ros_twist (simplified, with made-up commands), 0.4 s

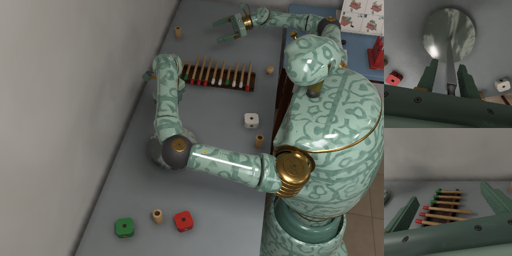R 633 -441 191, 79 55 -26, 57 -82 0, 110. L 568 104 237, 0 0 -100, -24 -97 0, 36. Base. Camera 89 863 1232, 29 -56 -77, -89 -45 -1

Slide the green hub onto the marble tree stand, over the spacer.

right_twist: {linear: {x: -0.033, y: 0.035, z: -0.013}, angular: {x: -0.10, y: 0.04, z: 0.15}}
right_gripper: {position: 0.065}
left_twist: {linear: {x: 0.001, y: 0.000, z: 0.059}, angular: {x: 0.00, y: 0.00, z: 0.00}}
left_gripper: {position: 0.036}
cmd_vel: {linear: {x: 0.000, y: 0.000}, angular: {z: 0.000}}
